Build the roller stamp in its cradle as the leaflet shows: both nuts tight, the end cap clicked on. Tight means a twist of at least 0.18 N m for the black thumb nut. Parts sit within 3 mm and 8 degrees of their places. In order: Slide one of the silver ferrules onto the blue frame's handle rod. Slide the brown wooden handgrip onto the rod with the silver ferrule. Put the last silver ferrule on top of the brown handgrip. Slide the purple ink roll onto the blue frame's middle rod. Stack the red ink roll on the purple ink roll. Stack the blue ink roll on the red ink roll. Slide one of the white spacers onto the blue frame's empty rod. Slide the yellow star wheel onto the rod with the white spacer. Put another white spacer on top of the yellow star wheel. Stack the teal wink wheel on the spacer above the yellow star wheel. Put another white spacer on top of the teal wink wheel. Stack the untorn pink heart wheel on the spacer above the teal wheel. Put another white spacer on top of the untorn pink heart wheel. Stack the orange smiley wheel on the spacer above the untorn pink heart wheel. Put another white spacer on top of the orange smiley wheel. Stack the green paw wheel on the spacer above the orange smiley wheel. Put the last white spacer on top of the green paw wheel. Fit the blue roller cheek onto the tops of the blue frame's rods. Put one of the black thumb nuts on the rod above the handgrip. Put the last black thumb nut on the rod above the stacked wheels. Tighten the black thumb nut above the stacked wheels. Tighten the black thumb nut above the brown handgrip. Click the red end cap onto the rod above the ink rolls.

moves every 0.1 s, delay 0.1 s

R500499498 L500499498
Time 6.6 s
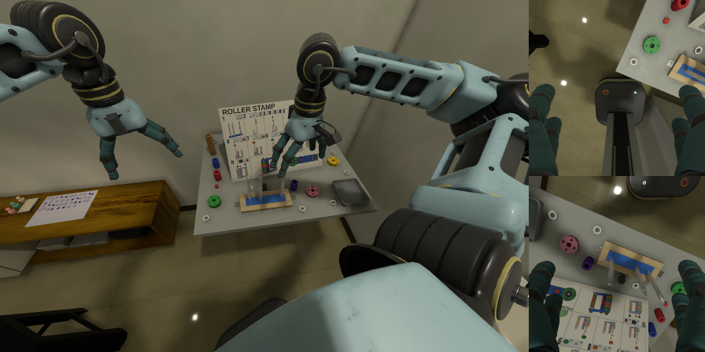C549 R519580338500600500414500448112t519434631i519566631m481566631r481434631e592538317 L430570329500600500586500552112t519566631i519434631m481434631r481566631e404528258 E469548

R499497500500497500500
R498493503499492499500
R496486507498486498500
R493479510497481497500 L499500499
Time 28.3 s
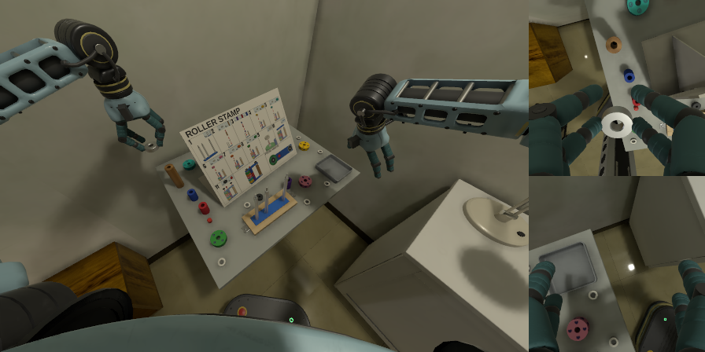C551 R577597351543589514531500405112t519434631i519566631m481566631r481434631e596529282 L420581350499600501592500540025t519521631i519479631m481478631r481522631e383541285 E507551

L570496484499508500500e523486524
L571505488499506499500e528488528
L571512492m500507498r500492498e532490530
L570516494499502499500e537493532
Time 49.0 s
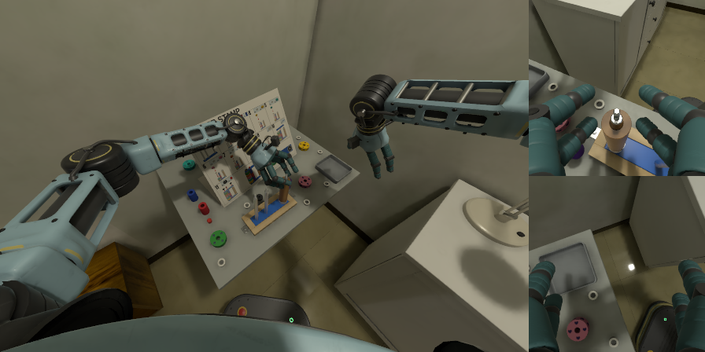C551 R577598351543589514531500405112t519434631i519566631m481566631r481434631e596529282 L515609341574556462455500411040t519528631i519472631m481472631r481528631e418569311 E507551

L493454506500495499500
L485454514500490500500
L476457523500484500500e478479494
L469463531500480500500e475480491
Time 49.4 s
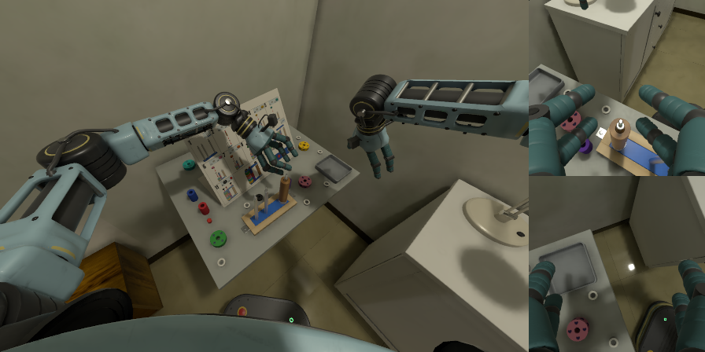C551 R577598351542589514531500405112t519434631i519566631m481566631r481434631e596529282 L513594344576556468461500408040t519528631i519472631m481472631r481528631e414563311 E507551

L464468536500477500500e474481489
L461470539500477500500
L460470540500476500500
L459470542500476500500
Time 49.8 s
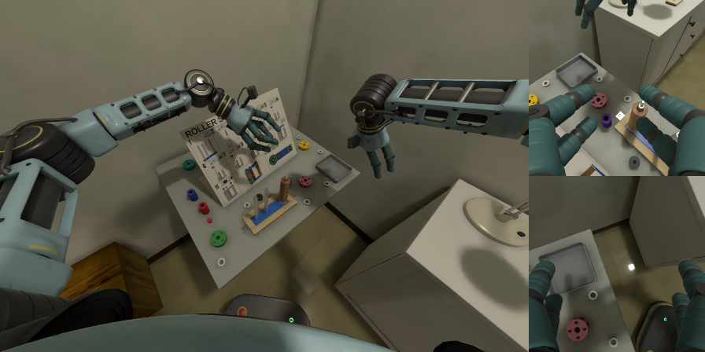C551 R577597351543589514531500405112t519434631i519566631m481566631r481434631e596529282 L501583358582556489487500401040t519528631i519472631m481472631r481528631e405555307 E507551

L458472543500476500500
L457474544500476500500
L457477544500476500500
L457480545500476501500
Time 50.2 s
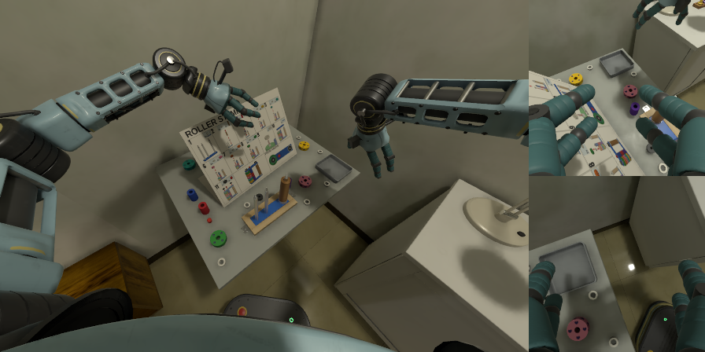C551 R577597351543589514531500405112t519434631i519566631m481566631r481434631e596529282 L486573374582556513516500401040t519528631i519472631m481472631r481528631e399551303 E507551

L457484546500476501500
L456489546501476501500e501489500
L455494547501476501500
L455498547501475501500
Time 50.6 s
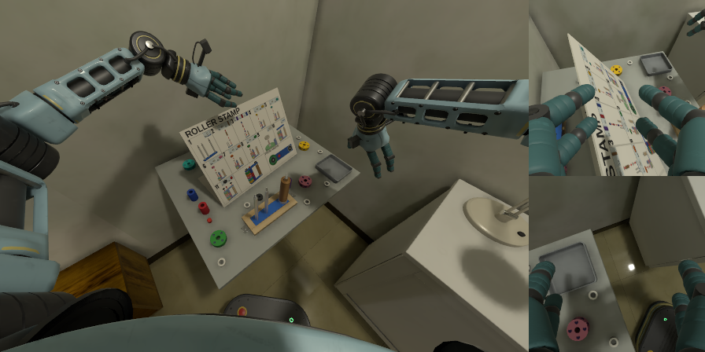C551 R577597351543589514531500405112t519434631i519566631m481566631r481434631e596529282 L471568390575557535542499409040t519528631i519472631m481472631r481528631e398548302 E507551

L455502547500475500500
L456505546500476500500
L462507540500480501500
L470507532501484501500
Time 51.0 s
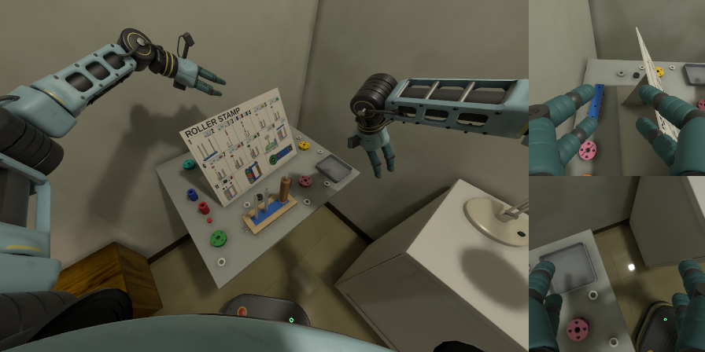C551 R577597351543589514531500405112t519434631i519566631m481566631r481434631e596529282 L455569407562557554566499425040t519528631i519472631m481472631r481528631e400546304 E507551

L482504519501490501500
L492502508
hold
hold
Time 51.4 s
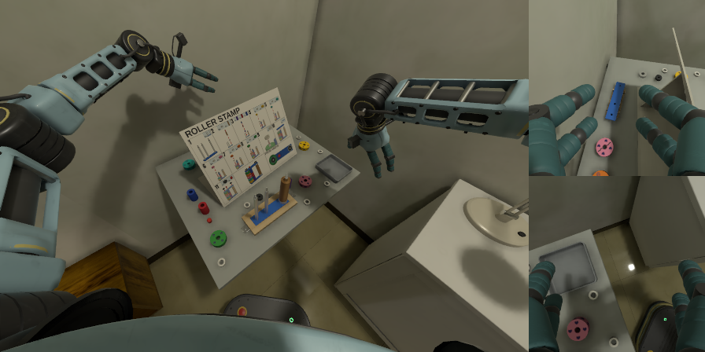C551 R577597351543589514531500405112t519434631i519566631m481566631r481434631e596529282 L449570414556557560574499432040t519528631i519472631m481472631r481528631e404547306 E507551

hold
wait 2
L502499498
hold
hold
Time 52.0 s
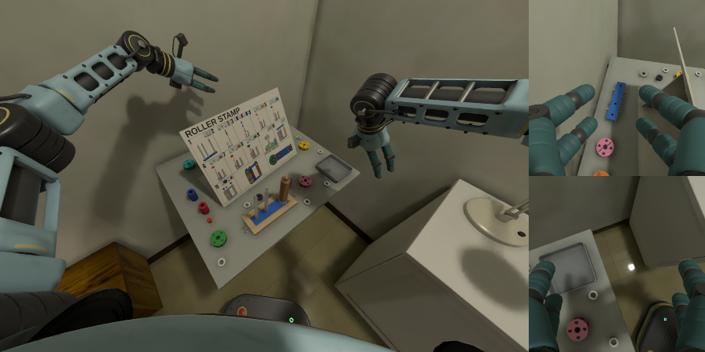C551 R577597351543589514531500405112t519434631i519566631m481566631r481434631e596529282 L449570414555557561574500433040t519528631i519472631m481472631r481528631e404547306 E507551

hold
R494490501500496501500 L498495487
R487481503499491502500 L494490474499499501500
R482473505499485503500 L490485458
R480471505498481504500 L487482447498500502500
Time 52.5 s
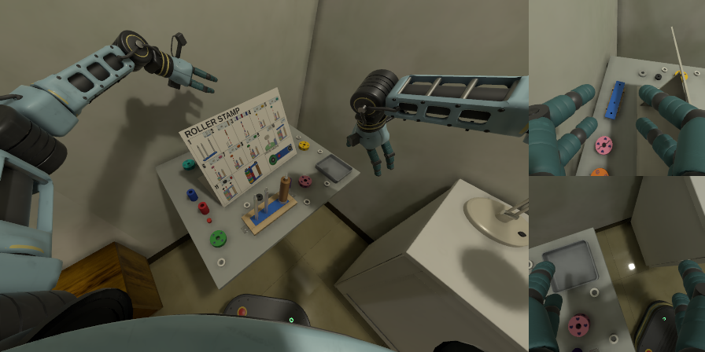C551 R575594351541590515535500406112t519434631i519566631m481566631r481434631e596528281 L448569411555558561574500433040t519528631i519472631m481472631r481528631e400546303 E507551

R481473506498479505500 L485484440
R483475506498478505500 L485487438497501502500e463496456
R485479506497478504500 L485492437497500502500
R486480506497478504500 L486495437497500502500
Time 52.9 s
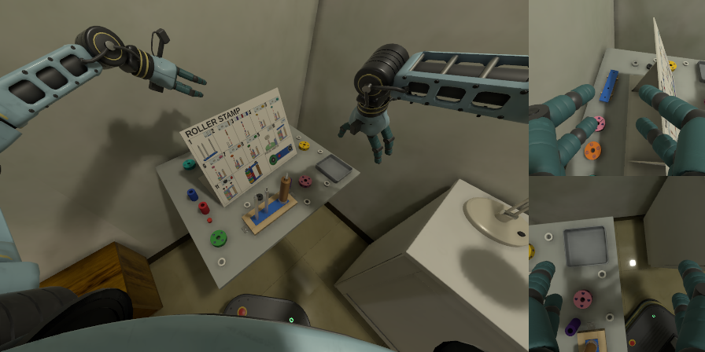C551 R568585354532592521556500417112t519434631i519566631m481566631r481434631e596526281 L443564393553559561575501434040t519528631i519472631m481472631r481528631e385544289 E507551

R487482505497478504500 L485498437497501502500
R488483504497478504500 L485500437497501501500
R488484504497478503500 L485503437497501501500
R489486504497478503500 L485506437
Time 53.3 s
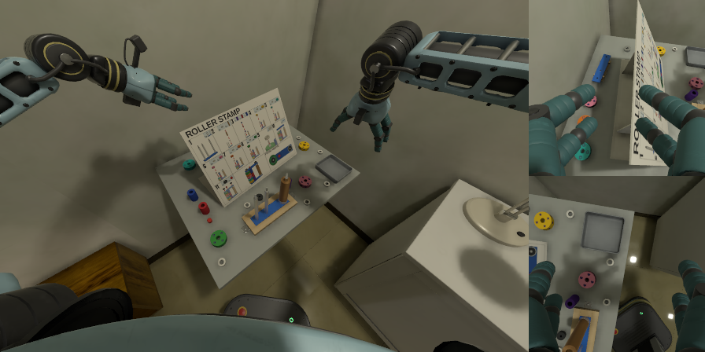C551 R563579356522594525576500435112t519434631i519566631m481566631r481434631e596525280 L438563372551562560575501434040t519528631i519472631m481472631r481528631e375548273 E507551

R489487504496478502500 L485508437
R490488504496478502500 L485509438
R491489503496478502500 L485510438498502501500e498526445
R491489502497478502500 L485510440e503528446
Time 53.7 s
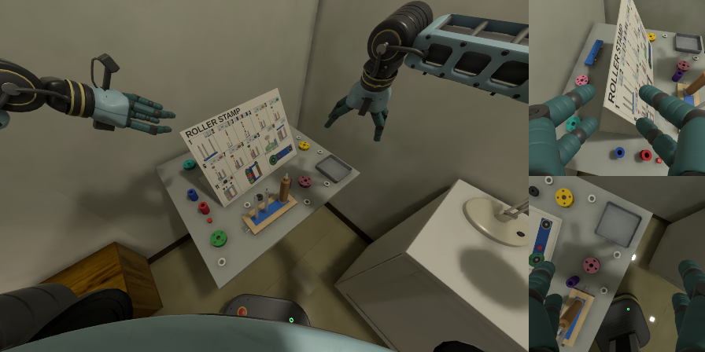C551 R559575358512596525590499457112t519434631i519566631m481566631r481434631e595526281 L432566351551562559575501434040t519528631i519472631m481472631r481528631e371555253 E507551

R492490502496478502500 L488509448
R492491502496478501500 L491508459
R492492502496477501500 L495505475
R492493502497478501500 L498502487
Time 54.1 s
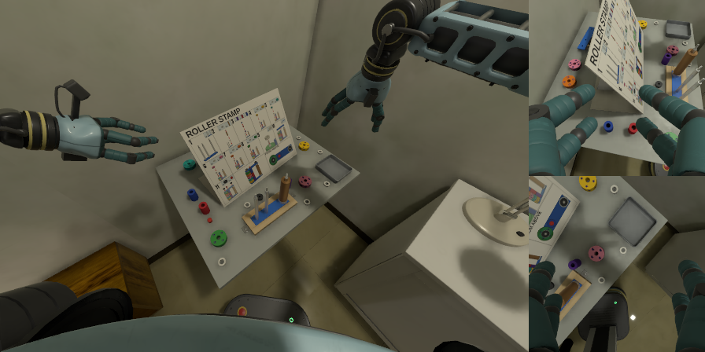C551 R555571360504597522598500483112t519434631i519566631m481566631r481434631e594526283 L427569333551563558575501434040t519528631i519472631m481472631r481528631e372564236 E507551

R493493501497481500500
R495495501498486500500 L500499498
R497497500499491500500
R499498499
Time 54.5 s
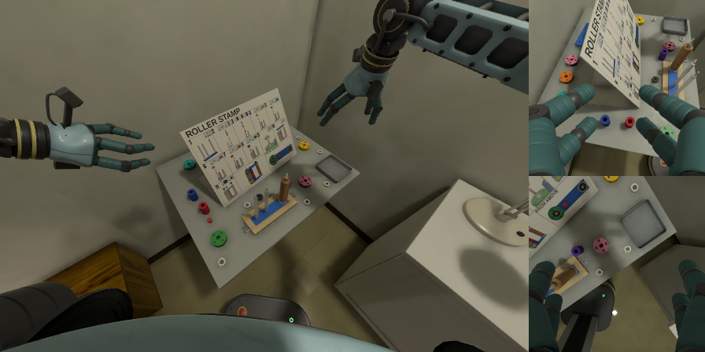C551 R553569360499598518600500506112t519434631i519566631m481566631r481434631e592527285 L426570330551564557574500433040t519528631i519472631m481472631r481528631e373566233 E507551

hold
R501499498500500500500
hold
hold
R501500499 B506498505
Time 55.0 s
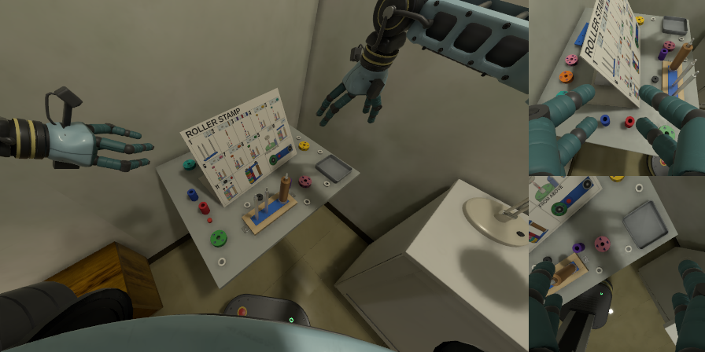C551 R552569360498598518599500510112t519434631i519566631m481566631r481434631e591527285 L426570330551564557574500433040t519528631i519472631m481472631r481528631e373566233 E507551

B515494515
B527489526
B537485536
B545482544
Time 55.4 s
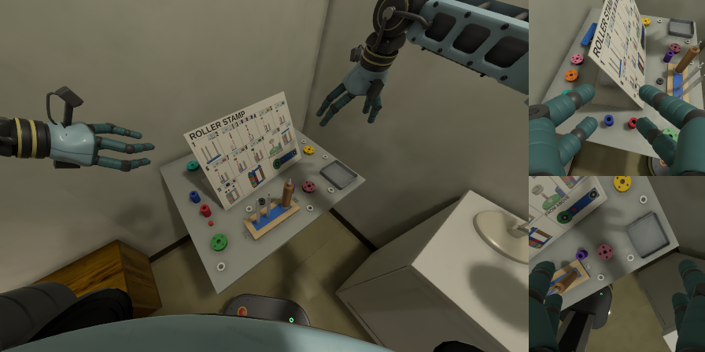C551 R553568361498598518600500510112t519434631i519566631m481566631r481434631e592527284 L427570330552564557574500433040t519528631i519472631m481472631r481528631e373566234 E507551

B551480550
B555478554
B557478556
B556478555
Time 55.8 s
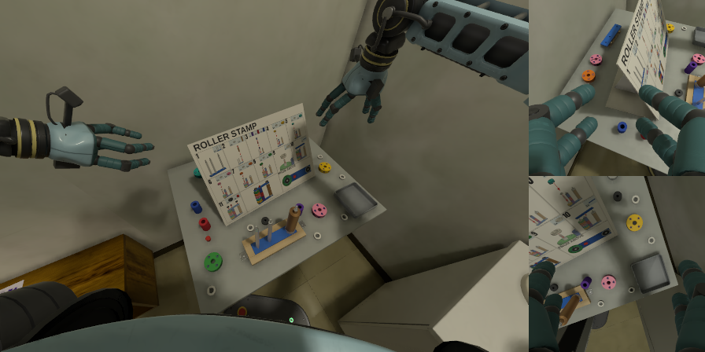C551 R552569361498598518600500510112t519434631i519566631m481566631r481434631e590527281 L426570330551564557574500433040t519528631i519472631m481472631r481528631e371565233 E507551

B553480552
B547482546
L499499497500500500500 B539484538
B530488529
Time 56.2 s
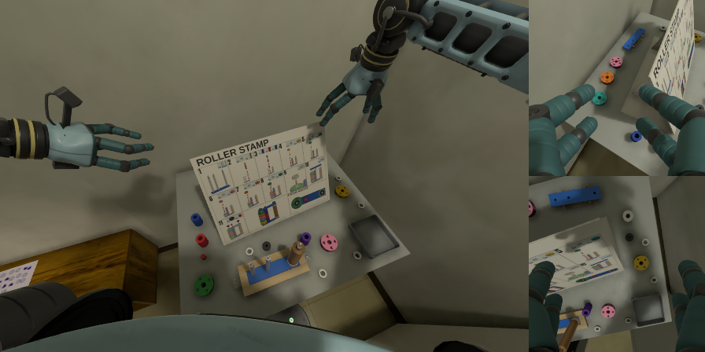C551 R552569360498598518600500510112t519434631i519566631m481566631r481434631e590527281 L426570329551564557574500433040t519528631i519472631m481472631r481528631e371566232 E507551

B519492519
hold
hold
hold
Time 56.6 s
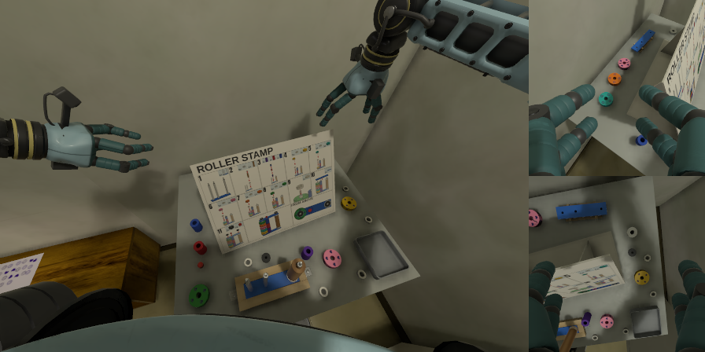C552 R552569360498598518600500510112t519434631i519566631m481566631r481434631e591527284 L426570329551564557574500433040t519528631i519472631m481472631r481528631e373566231 E507551

R513501502501498500500t500512500i500488500m500488500r500512500 B500500501
R528505509502497500500
R545509514504494501500t500511500i500489500m500489500r500511500
R553512516506492501500t500510499i500490499m500490499r500510499
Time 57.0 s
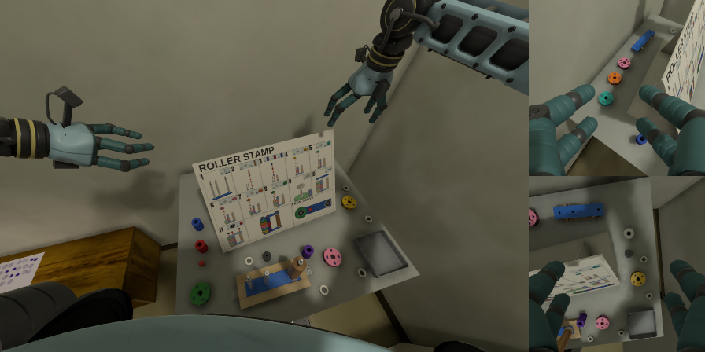C551 R558569362498598519599500512095t519445631i519556632m481556632r481444632e593528284 L426570330552564557574500433040t519528631i519472631m481472631r481528631e373565233 E507551

R552519519509490502500t500511500i500489500m500489500r500511500
R545528523511488502500t500511500i500489500m500489500r500511500
R534539526512489503500t500512500i500489500m500489500r500511500
R523548526512489503500t500512500i500489500m500489500r500511500
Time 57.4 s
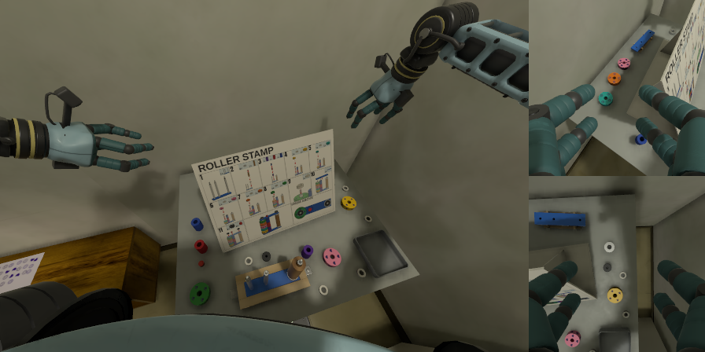C551 R574577370492596528597500525072t519457631i519545631m481545631r481455631e600534282 L426570330551564557574500433040t519528631i519472631m481472631r481528631e373566233 E507551

R512555521512490503500t500510500i500489500m500489500r500511500
R503559515513491503500t500505500i500496500m500496500r500504500
R495561510513492504500t500503500i500495500m500495500r500505500e511528494
R490562506513492505500t500503499i500496499m500496499r500504499
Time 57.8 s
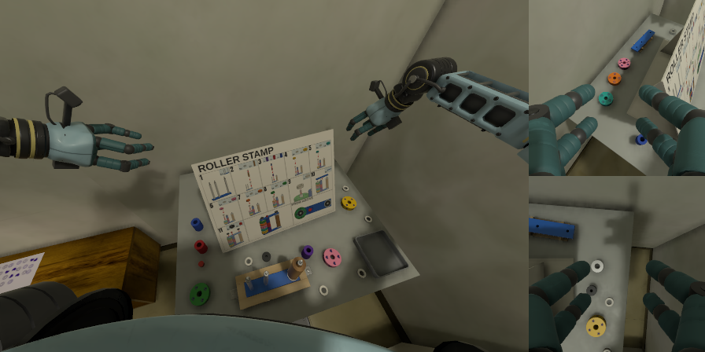C551 R578596377485591540593500536052t519468631i519535631m481535631r481465631e604544281 L426570330551564557574500433040t519528631i519472631m481472631r481528631e373566233 E507551

R484562504512491506500t500510498i500485497m500485497r500515497
R480561501512491506500t500504499i500494499m500494499r500506499
R474559499512489507500t500498500i500501500m500501500r500499500
R470555497512488507500t500495501i500505501m500505501r500495501
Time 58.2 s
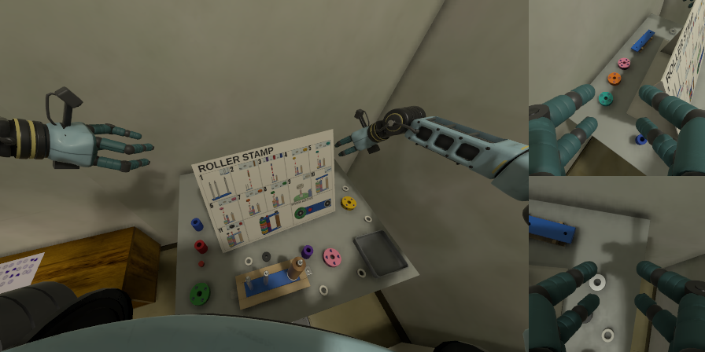C551 R573617379475583549589500545036t519474630i519526630m481526630r481474630e606554280 L426570330551564557574500433040t519528631i519472631m481472631r481528631e373566233 E507551

R471545495511489507500t500496501
R474534495509490505500
R483520496
hold
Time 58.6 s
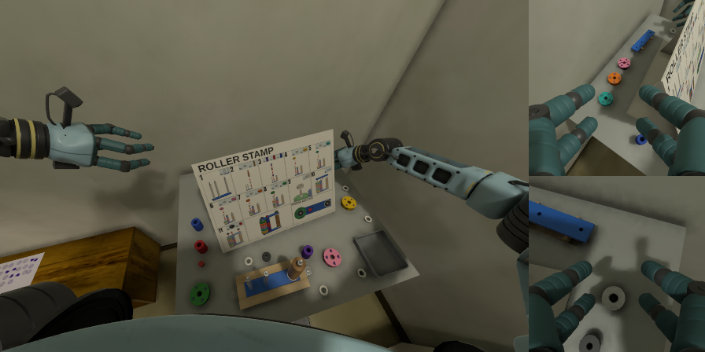C551 R563632379463575555583499556045t519469631i519530631m481530631r481470631e605565279 L426570330551564557574500433040t519528631i519472631m481472631r481528631e373566233 E507551

R497502498
hold
hold
hold
hold
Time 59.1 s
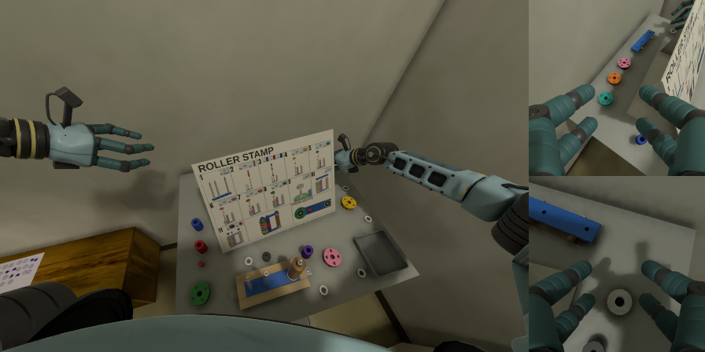C551 R562633378462574555582499557045t519469631i519531631m481531631r481470631e605566279 L426570330551564557574500433040t519528631i519472631m481472631r481528631e373566233 E507551

R501500499
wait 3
R501511500500500501500
R501522501
R501529501
R501527500
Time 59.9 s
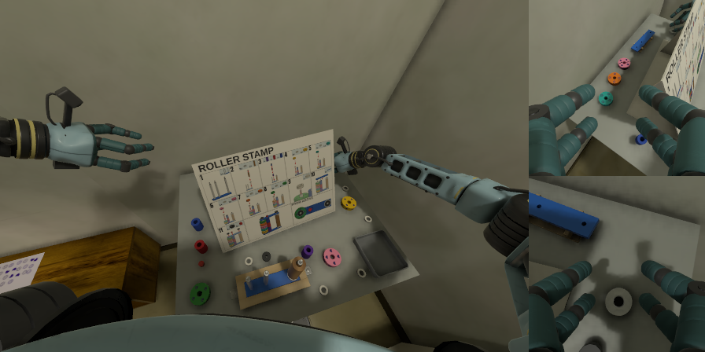C551 R562638379461574555582500557045t519469631i519531631m481531631r481470631e604569280 L426570330551564557574500433040t519528631i519472631m481472631r481528631e373566233 E507551

R501518499
hold
hold
Rt500505500i500495500m500495500r500505500
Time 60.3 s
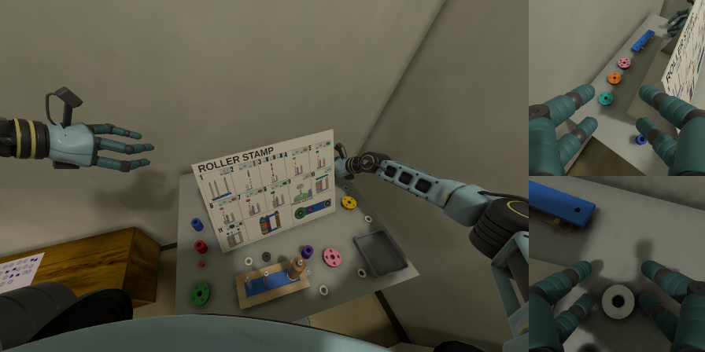C551 R562644379461574555582500557045t519469631i519531631m481531631r481470631e601573280 L426570330551564557574500433040t519528631i519472631m481472631r481528631e373566233 E507551

hold
Rt500505500
Rt500505500i500495500m500495500r500505500
Rt500505500i500495500m500495500r500505500
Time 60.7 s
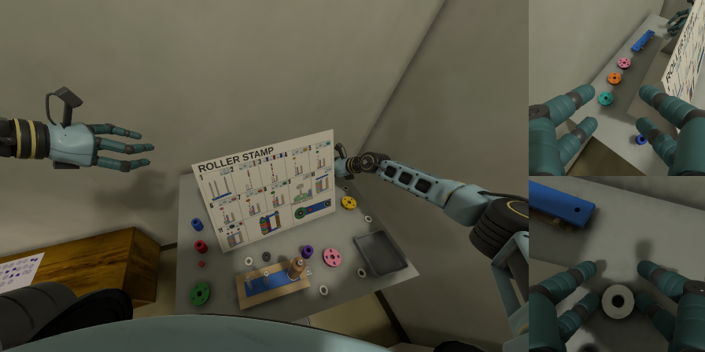C551 R562644379461574555582500557036t519474631i519526631m481527631r481474631e601573280 L426570330551564557574500433040t519528631i519472631m481472631r481528631e373566233 E507551

Rt500504500
Rt500503499i500495499m500495499r500505499
Rt500510497i500485495m500484495r500515495
R501498499t500516494i500476490m500475490r500525490
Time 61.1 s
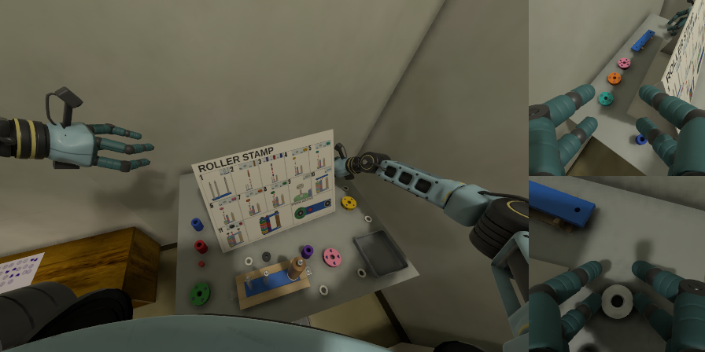C551 R562644379461574555582500557026t519479631i519521630m481523631r481478631e601573280 L426570330551564557574500433040t519528631i519472631m481472631r481528631e373566233 E507551

R500492499t500513495i500481492m500477491r500522491
R500484499t500492503i500510504m500500501r500500501
R500479499
R500480499t500489504
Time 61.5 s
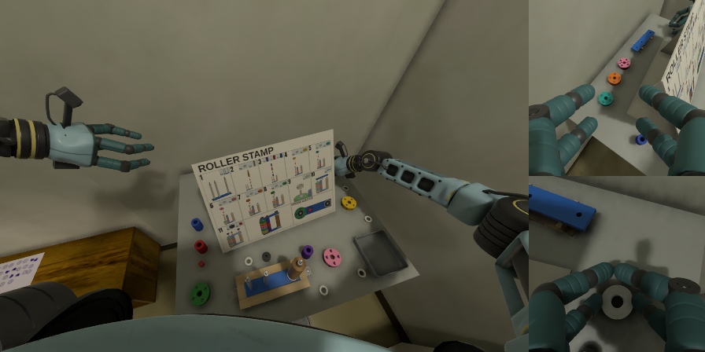C551 R562641379461574555582500557007t519486629i519509627m481522631r481478631e602572280 L426570330551564557574500433040t519528631i519472631m481472631r481528631e373566233 E507551

R500486499m500498500
Rm500497500r500502500
R500497499
Rr500503500
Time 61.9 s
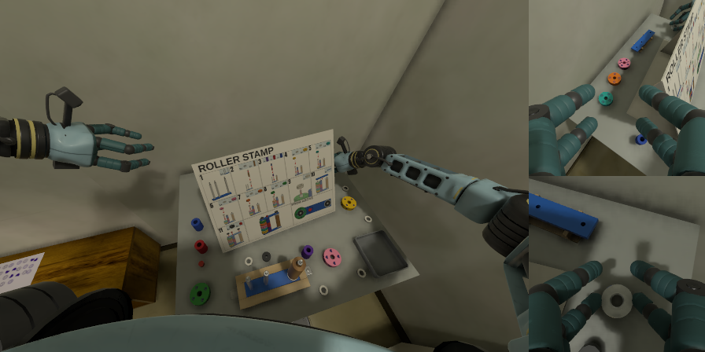C551 R562637379461574555582500557026t519479631i519521631m481523632r481477632e604569280 L426570330551564557574500433040t519528631i519472631m481472631r481528631e373566233 E507551

Rm500497499
R502498497500499500500r500504499
R510490491500495500500m500496499
R520481483500490500500m500496499
R530470472500485500500r500504499
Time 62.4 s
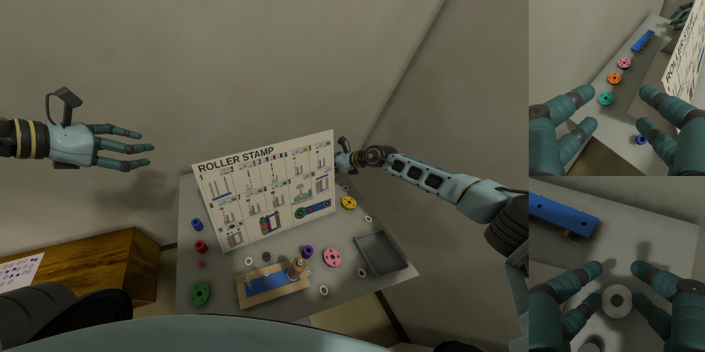C551 R563636378461574554581500559026t519479631i519521631m481522632r481478632e605569279 L426570330551564557574500433040t519528631i519472631m481472631r481528631e373566233 E507551

R533462463500480500500
R528457456500477500500m500495498r500504498e526484467
R518455452500475501500r500505498
R503457449500475501500
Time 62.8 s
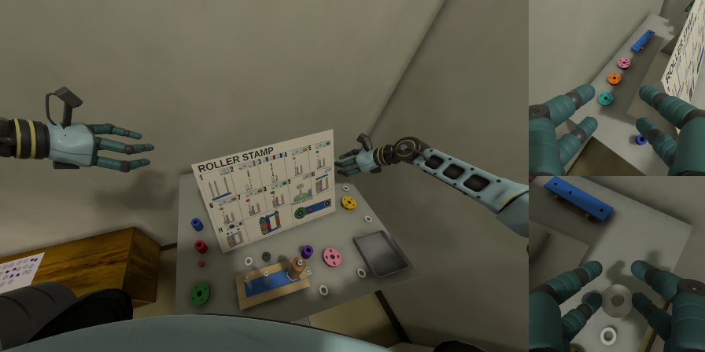C551 R573624367451574546568499574026t519479631i519521631m481522632r481478632e613565269 L426570330551564557574500433040t519528631i519472631m481472631r481528631e373566233 E507551

R489460447499476501500
R477465445499476500500
R470470444499477500500m500495499r500505499
R465475444499477500500m500494499r500506499
